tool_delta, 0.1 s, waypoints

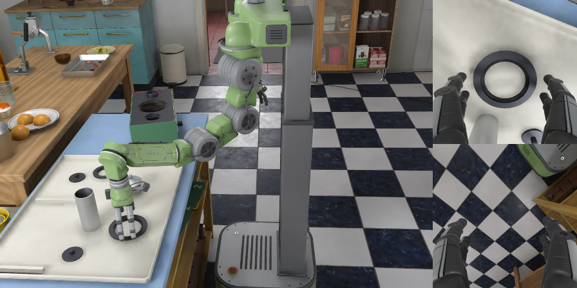R 149 1032 2223, 0 100 0, -76 0 -65, 126, tips 18 -74 147, 18 74 147, -18 74 147, -18 -74 147. L -341 941 1183, 1 100 0, 18 0 -98, 126, tips 18 75 146, 18 -75 146, -18 -75 146, -18 75 146. Base. Camera 1756, -3 49 87, 100 5 0

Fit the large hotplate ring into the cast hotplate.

R500500500i500500500m500500500r500500500 L500500517500498500500t500499501i500500500m500500500r500500501 B500500500
